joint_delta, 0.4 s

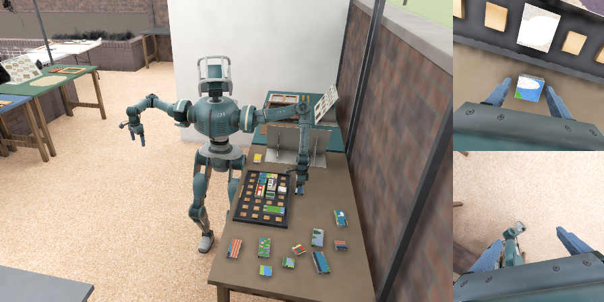R joints 90 122 -79 130 -82 99 -141, 198 -476 1044, -1 1 -100, -50 -87 0, 110. L joints 35 111 -84 108 96 -40 90, 197 557 846, 1 -1 -100, -100 -9 -1, 70. Torso joints 428. Base. Camera 1744 532 1983, -83 -23 -50, -26 97 -1

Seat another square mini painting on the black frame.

L496490496493495508503500 B500500500
